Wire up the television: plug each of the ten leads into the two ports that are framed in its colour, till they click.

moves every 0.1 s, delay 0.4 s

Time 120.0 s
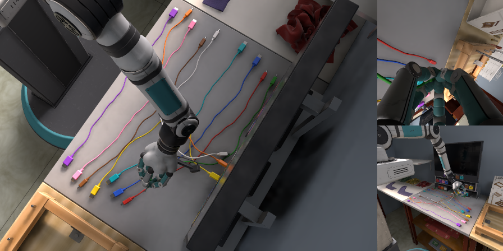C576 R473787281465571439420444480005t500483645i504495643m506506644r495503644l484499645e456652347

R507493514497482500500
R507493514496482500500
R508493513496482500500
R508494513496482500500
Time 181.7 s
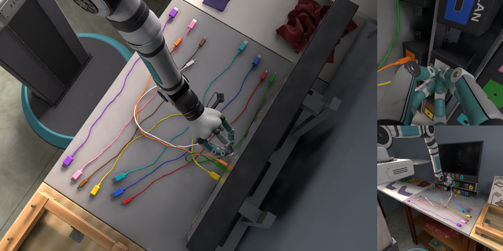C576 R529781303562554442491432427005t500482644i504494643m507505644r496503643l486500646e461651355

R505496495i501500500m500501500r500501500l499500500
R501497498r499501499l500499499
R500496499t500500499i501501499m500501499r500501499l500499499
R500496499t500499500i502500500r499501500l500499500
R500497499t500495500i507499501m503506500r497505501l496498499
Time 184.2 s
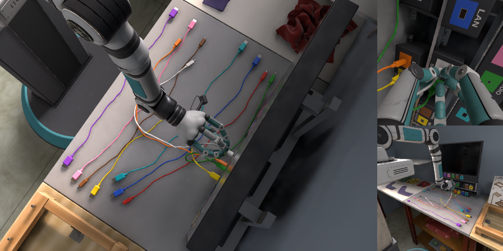C576 R526783305581531450490423437014t500485646i512496645m510513645r492511645l480494645e458664348

R503499498
R505499496t500506497i493502496m497495497r504495497l507502497
R506499495t500507496i491503494m496494495r506493495l509503495
R507499494t500509495i489503493m495492494r506492494l511503494
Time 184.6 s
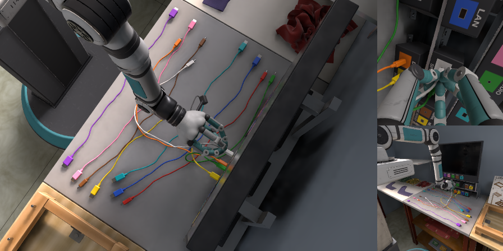C576 R526783305581531450490423437006t500488644i508498643m507510642r495507642l485496643e458664348

R508499494i489504493
R509499493m495493495
R511499492
R513498491
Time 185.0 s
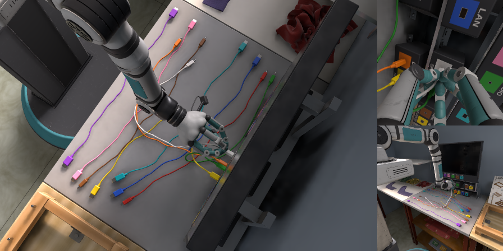C576 R526783304581531450490423436006t500488644i508497643m507510642r495507642l485496643e458664348

R514498490
R515497488
R517497487
R501501499500500500500
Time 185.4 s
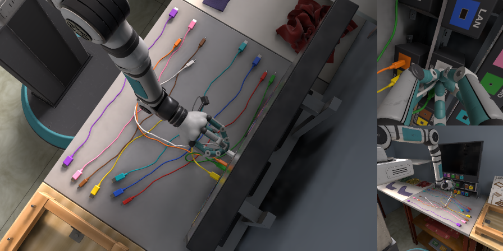C576 R527783304581531450490424436005t500487645i508497643m507509642r494506641l486495643e458664348

hold
hold
R503500497
hold
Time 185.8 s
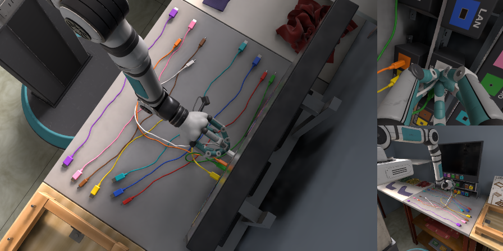C576 R527783304581532450491424436005t500487645i508497643m506509641r494505641l486495643e458664348

hold
R502500498t500508495i490503493m496494496r506493495l510503494
R501500498501500501500t500502498i498501498m500500499r501500500l503501498
R499499500502500502500t500492501i510497502m506507504r494509504l495498502
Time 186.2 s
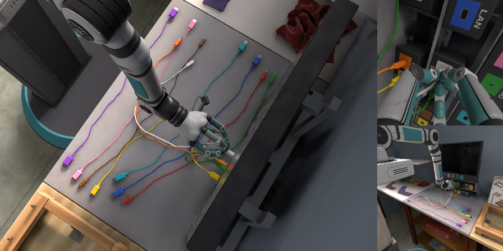C576 R527783304581532450490424436005t500487645i508497643m506509642r494506641l486496643e458664348

R497498501502500503500t500488502i515495503m508511505r491514505l491496503
R494496503502500504500t500488502r491513505l490496503
R490494505503500504500t500494501l494498502
R487489507503500505500r498503501
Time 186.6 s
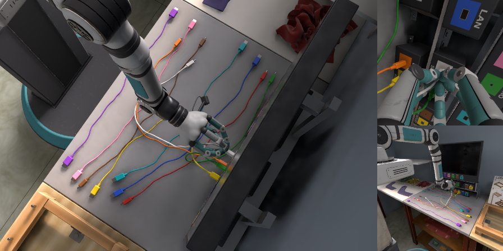C576 R527783304580533450491424435007t500487645i509497643m507510642r494507641l485496643e458663348

R485483509504500506500
R488473507505500507500
R492467505506500508500
R494476507509503507500
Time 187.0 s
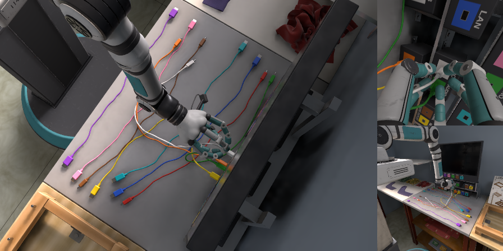C576 R524782306578540452496426433034t500475647i523493646m514520647r485520647l476492646e458656348

R495491511512507505500
R499500514513510502500
R503502515513513499500
R504501515513514497500
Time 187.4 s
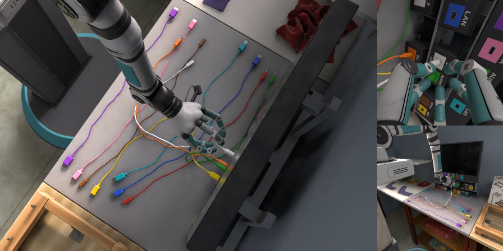C576 R520771309573551455503432427035t500474647i523492646m515520647r485520647l476492647e455638351

R505500515513513496500
R505501516513513496500
R505502516513514496500
R505503517512514496500
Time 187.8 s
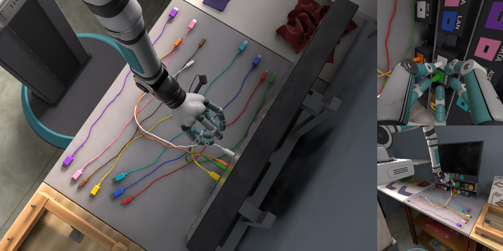C576 R520772315565562455491447415035t500474647i523492646m515520647r485520647l476492647e457634357

R505503517512514495500
R505504518512514495500
R505504518511514495500
R505505519511514494500
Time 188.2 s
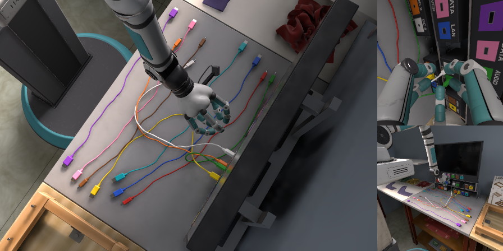C576 R522773322559567455470466411035t500474647i523492646m515520647r485520647l476492647e460633364

R505505520511514494500
R504506521511514495500
R504506521511514495500
R504505521511514494500
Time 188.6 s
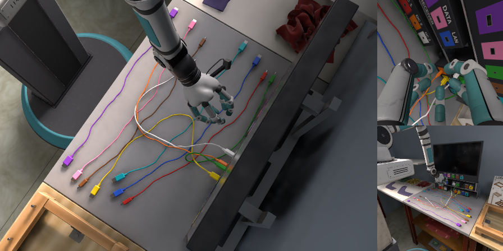C576 R525775330554570454450484415035t500474647i523492646m515520647r485520647l476492647e463634370

R504505522511514494500
R503505523511514494500
R503506524512514495500
R503506524511514495500
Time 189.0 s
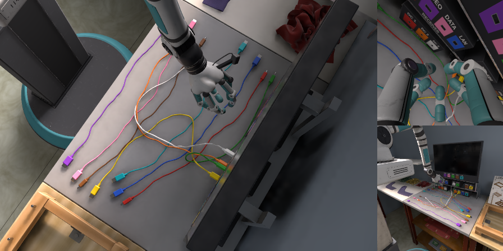C576 R527778340550574455432502427035t500474647i523492646m515520647r485520647l476492647e465635377

R503506524511515494500
R502506525511515495500
R503506525511514495500
R503506526511514495500
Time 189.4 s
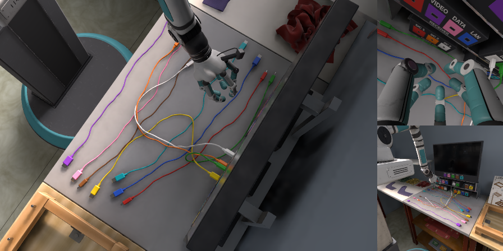C576 R529781350547577458419520445035t500474647i523492646m515520647r485520647l476492647e467636383

R502506526511515495500
R502506526511515495500
R502506527511515495500
R503506527511515495500
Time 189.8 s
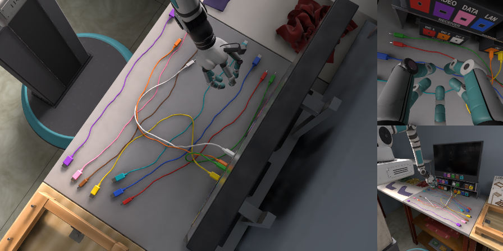C576 R530784361544580460411533469035t500474647i523492646m515520647r485520647l476492647e469638390

R502507528511514496500
R503507528511514496500
R504507527511515496500
R504509528511515496500
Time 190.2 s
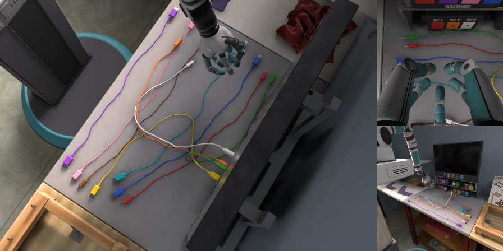C576 R532788373541584464410543496035t500474647i523492646m515520647r485520647l476492647e470640397

R505509527511514496500
R506510524510513497500
R508511520509512497500
R510512512507509497500
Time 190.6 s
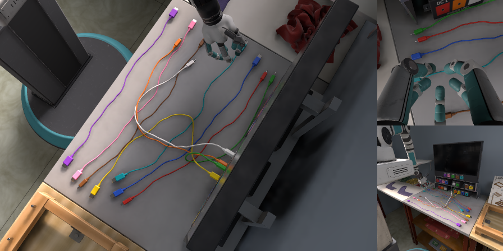C576 R534791385539587469415547523035t500474647i523492646m515520647r485520647l476492647e471643404

R511512504505506498500
R507507501
R501502500
hold
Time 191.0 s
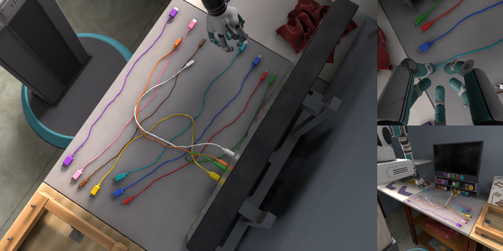C576 R537797396538589474424546546035t500474647i523492646m515520647r485520647l476492647e472649407

hold
hold
hold
R499496500
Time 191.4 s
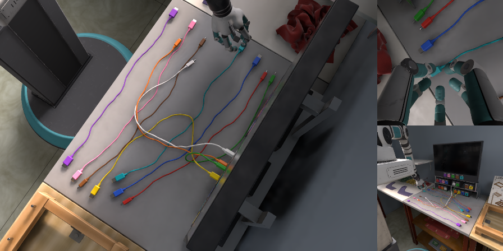C576 R540800396537589476426545550035t500474647i523492646m515520647r485520647l476492647e472651407

R498493501500500501500
R498492502
R498495501
hold
hold
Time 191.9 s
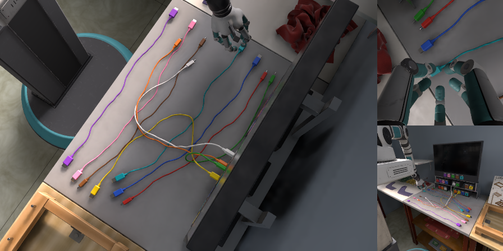C576 R540799396537590476426545550035t500474647i523492646m515520647r485520647l476492647e472650407

hold
hold
hold
R497499500
hold
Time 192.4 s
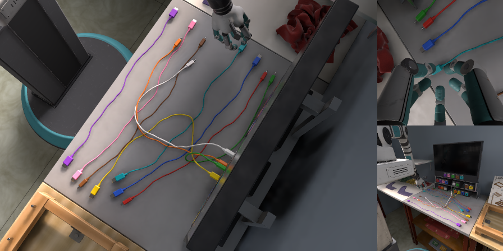C576 R540798397537590476425544550035t500474647i523492646m515520647r485520647l476492647e472649407

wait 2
Rt500505500i500500501m500500501r500500501l500500501
Rt500518499i500502504m498497502r503498502l503503502
Rt500537492i501503507m501501507r501502507l497504507
Rt500539487i501503507m501502507r501503507l497505507
Rt500531485i499503504m499499504r502500504l500504504
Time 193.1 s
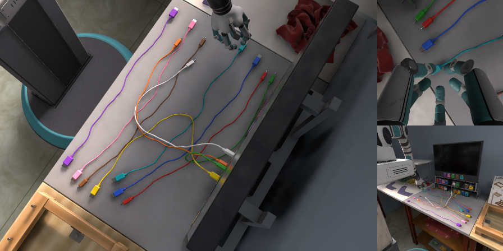C576 R539798397537590476425544550034t500475647i523492646m515520647r485520647l476492647e472649407

Ri496503500m497496501r504497501l503503501
Rt500507495i498502500l504502500
Rt500501500i498501499m498497498r502497498l504501498
Rt500492506i496499490m497496490r502495489l507500490
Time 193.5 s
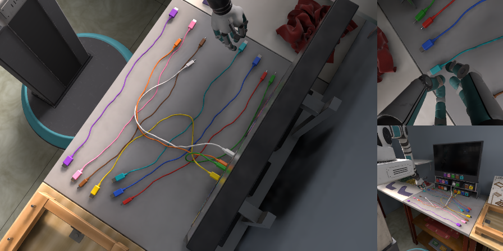C576 R540798397537590476425544550030t500513638i527495655m516523654r485524654l472496654e472649407

Rt500485511i496498473m499498473r499497473l507497472
Rt500481512i504495459m502502460r495503463l495493460
Rt500484510i509494466m505509465r495508466l489493466
Rt500488507i508496484
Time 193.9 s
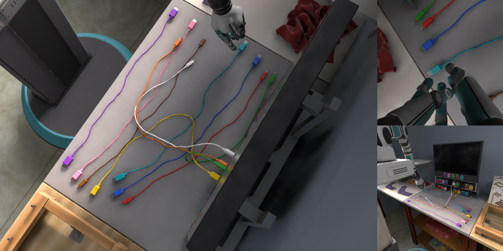C576 R539798397537590476425544550028t500523632i523497654m512517653r490519653l478499653e472649407

Rt500492504i505498497m503506493r498503491l496498493
Ri503499497m502502498r498502497l498499498
hold
R503503497
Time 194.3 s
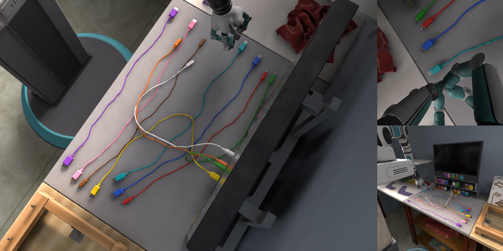C576 R539798397537590476425544550018t500506644i522493612m513518612r486519613l478493612e472649407

R510510493500501500500
R514517490
R516520489
R512521491
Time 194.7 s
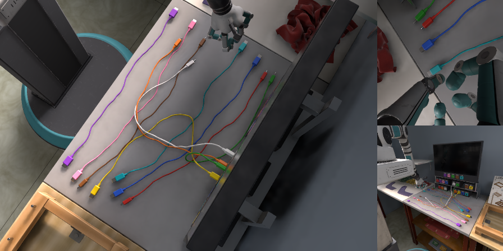C576 R540798397537590476425544550020t500500646i526492608m516521608r484522608l475492608e472650407

R507519495
R502515498
R500512499
R496507501500499500500
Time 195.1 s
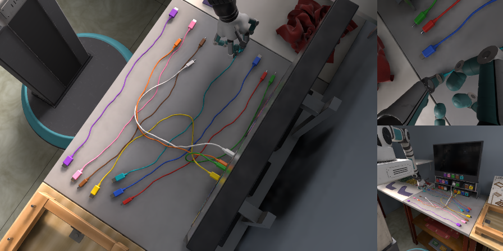C576 R546806393536590475426544550020t500500646i526491608m516521608r484522608l475492608e474662404

R490502503
R487498505499497501500
R485498506499494502500
R482499507498491504500
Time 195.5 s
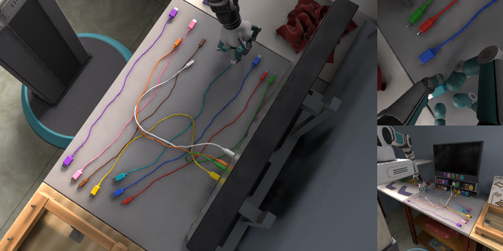C576 R548813392536590475425544550020t500500646i526491608m516521608r484522608l475492608e474668404

R479499508498490505500
R479498508498490504500
R480498507498490504500
R483499506498492503500
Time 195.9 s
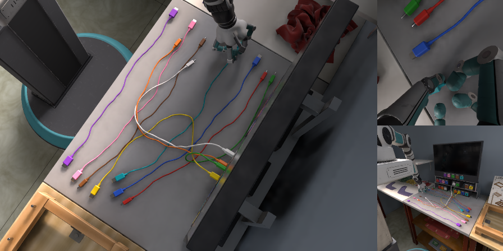C576 R542813394535591476421542545020t500500646i526491608m516521608r484522608l475492608e474665406

R486499505498494503500
R492494502499496502500
R500486498
R507477494
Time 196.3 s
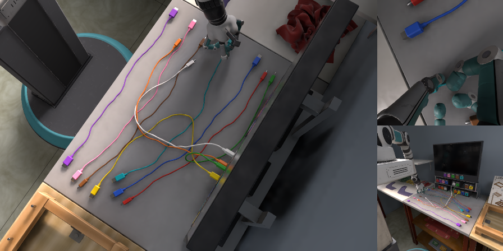C576 R534813398533592478413538531020t500500646i526491608m516521608r484522608l475492608e473661407

R510471491501502499500
R517473485502506497500
R524480479502511496500
R526487478503513495500
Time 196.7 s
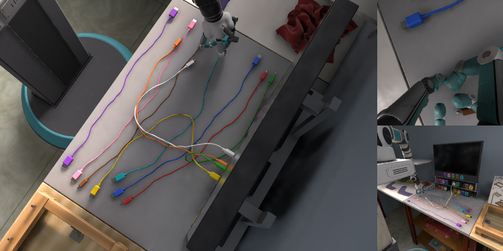C576 R533809398532592479411537526020t500500646i526491608m516521608r484522608l475492608e473656407

R525492479503513494500
R520495483502510495500
R515496487502508496500
R509497492501505497500
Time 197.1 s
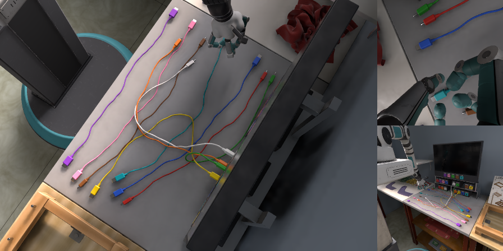C576 R542799391533592478416540537020t500500646i526491608m516521608r484522608l475492608e473652402

R503498497500502499500
hold
hold
R504506496
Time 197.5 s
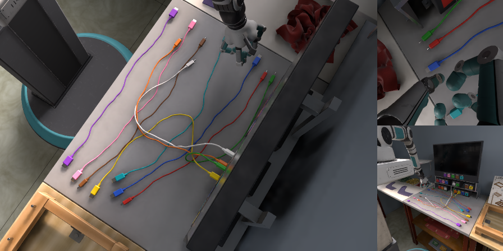C576 R551797385536590476425543550020t500500646i526491608m516521608r484522608l475492608e473655399

R511514492
R515519489
R515521489
R510520493500499499500
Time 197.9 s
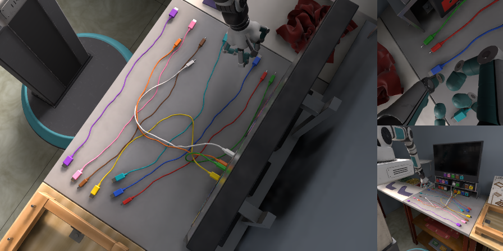C576 R552798384536590475425544550020t500500646i526491608m516521608r484522608l475492608e473657399

R505518497
R502514498
R499511499
R494505502
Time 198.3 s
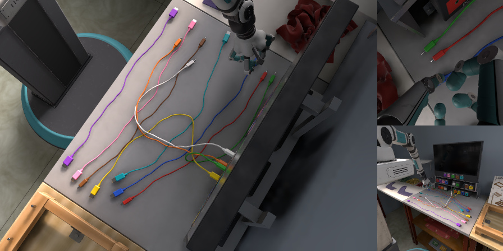C576 R558807380536590475425543550020t500500646i526491608m516521608r484522608l475492608e474670396

R489501504500498501500
R486498506499495502500
R483498507498493503500
R481498508498491504500
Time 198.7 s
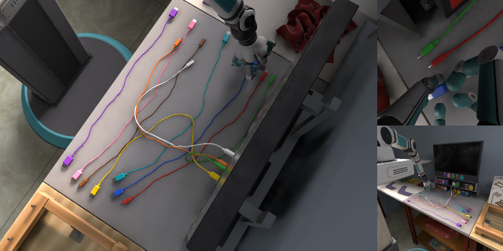C576 R559813379536590476425544550020t500500646i526491608m516521608r484522608l475492608e473676396

R479498508497490504500
R477499509497489504500
R476499509497488505500
R477499508498489505500
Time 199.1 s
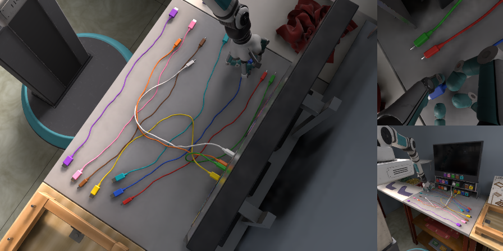C576 R553813382535591477420542543020t500500646i526491608m516521608r484522608l475492608e474671397

R480498508498491504500
R481499508
R483497507500498501500
R491491502
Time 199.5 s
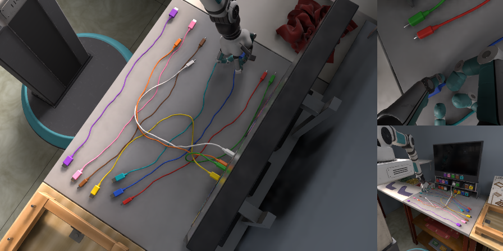C576 R544813386533592478411538526020t500500646i526491608m516521608r484522608l475492608e474665399

R501482496500501500500
R507475492500503499500
R511472489501506499500
R513477487503510497500
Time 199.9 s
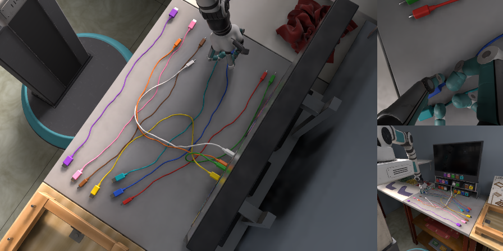C576 R537812389531593480408535520020t500500646i526491608m516521608r484522608l475492608e474661401

R515485485504514496500
R515491484504516496500
R515493484503516495500
R514495485503516495500
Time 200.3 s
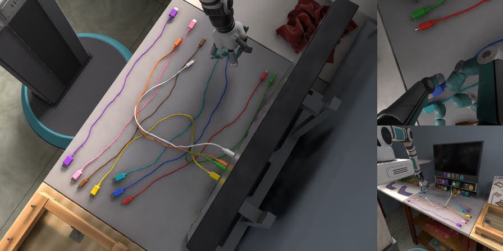C576 R542802386531592478411536526020t500500646i526491608m516521608r484522608l475492608e473654398

R514496485503515495500
R514497486502515495500
R513497487502514495500
R510497490501511496500
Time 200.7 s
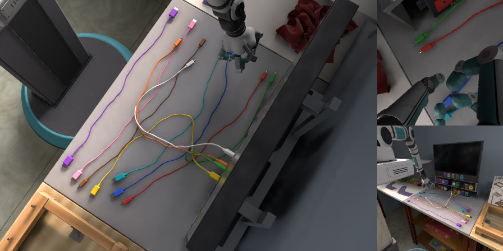C576 R549799379532592476422540548020t500500646i526491608m516521608r484522608l475492608e473656395

R507497492501508497500
R504498496501504498500
R500499498500501499500
hold
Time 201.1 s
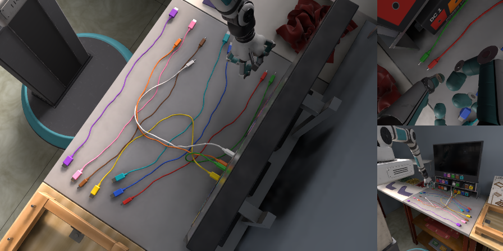C576 R555798373533590473437542565020t500500646i526491608m516521608r484522608l475492608e473660393

hold
R504505496499497498500
R510513492497494497500
R513519489497493496500
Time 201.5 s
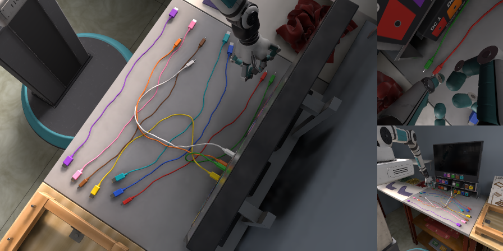C576 R557798371533590471441543569020t500500646i526491608m516521608r484522608l475492608e473660393

R514520490498493496500
R510520492498495497500
R506518496
R502515498
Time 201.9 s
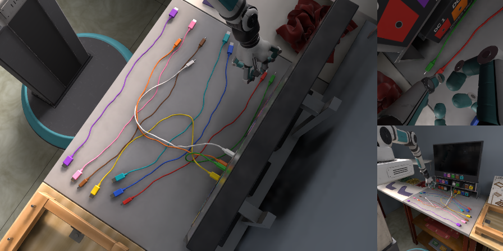C576 R560802369537588471439547564020t500500646i526491608m516521608r484522608l475492608e474668391

R499511500
R494505502500499500500
R490500504500498501500
R489498504499496502500
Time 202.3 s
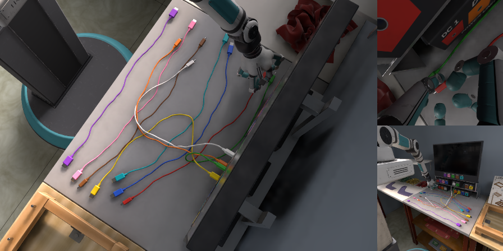C576 R565811367541586472437550559020t500500646i526491608m516521608r484522608l475492608e473679390

R487498504499493503500
R486498505498491504500
R485498505498490505500
R484499506498490506500
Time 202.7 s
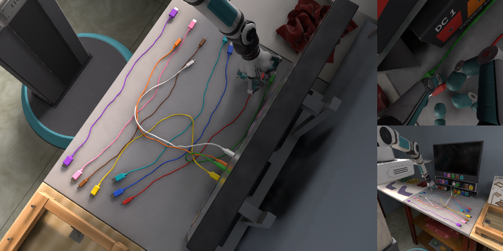C576 R563813368541587472435549558020t500500646i526491608m516521608r484522608l475492608e473679391

R483498506498489506500
R482499507498489506500
R483498506497489506500
R483499506497489506500
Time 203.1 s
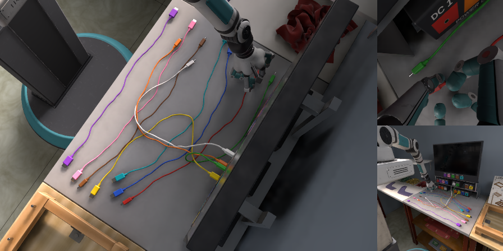C576 R557813370539589475425546547020t500500647i526491608m516521608r484522608l475492608e473674391

R484498507498489505500
R482498508499492505500
R480499508499494504500
R480499507
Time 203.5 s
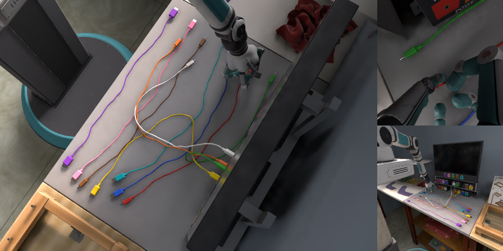C576 R551813373535591477414540531020t500500647i526491608m516521608r484522608l475492608e473669391

R482498506
R492489502
R502481497
R509474493500503498500
